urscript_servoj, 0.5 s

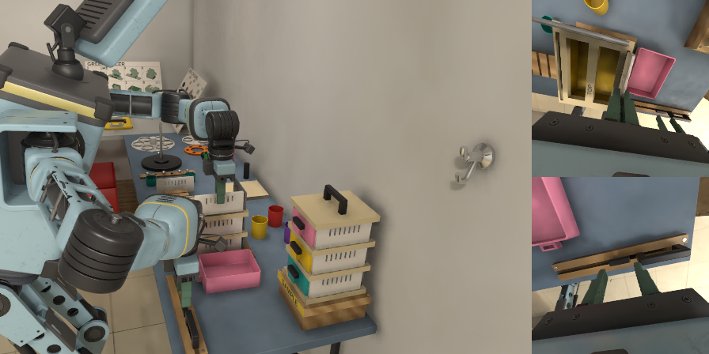R joints 106 80 -111 139 70 -74 62, 295 -329 69, 0 0 -100, 0 -100 0, 48. L joints 107 -7 -82 78 84 -97 84, 434 -119 198, 0 0 -100, 0 -100 0, 4. Torso joints 452. Base. Camera 144 -1156 738, 34 85 -40, 94 -35 6
servoj([1.8586, 1.3956, -1.9388, 2.4264, 1.2157, -1.2933, 1.0834]) # right
rq_move(144) # right
servoj([1.8683, -0.1252, -1.4337, 1.3563, 1.4745, -1.7001, 1.4698]) # left
rq_move(246) # left
set_torso([0.452])
set_base([0.000, 0.000, 0.0000])

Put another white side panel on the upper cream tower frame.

servoj([1.8592, 1.3951, -1.9381, 2.4225, 1.2185, -1.2922, 1.0795]) # right
servoj([1.8414, -0.1276, -1.4527, 1.3466, 1.4500, -1.6771, 1.4614]) # left
rq_move(255) # left
